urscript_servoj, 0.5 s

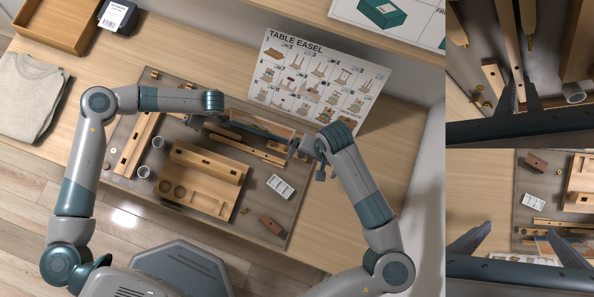R joints 103 40 -84 93 -79 104 -125, 627 -246 237, 0 0 -100, 0 100 0, 128. L joints 96 22 -110 85 87 -95 -24, 660 211 26, -3 41 -91, -100 -7 0, 19. Torso joints 613. Camera 235 -135 1455, 25 12 -96, 43 -90 0
servoj([1.7990, 0.7038, -1.4589, 1.6249, -1.3807, 1.8171, -2.1873]) # right
rq_move(0) # right
servoj([1.6740, 0.3874, -1.9144, 1.4855, 1.5208, -1.6599, -0.4227]) # left
rq_move(217) # left
set_torso([0.613])

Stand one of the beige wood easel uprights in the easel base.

servoj([1.7993, 0.7044, -1.4587, 1.6265, -1.3805, 1.8170, -2.1864]) # right
servoj([1.7259, 0.4107, -1.8827, 1.5699, 1.5287, -1.6819, -0.3136]) # left
rq_move(255) # left
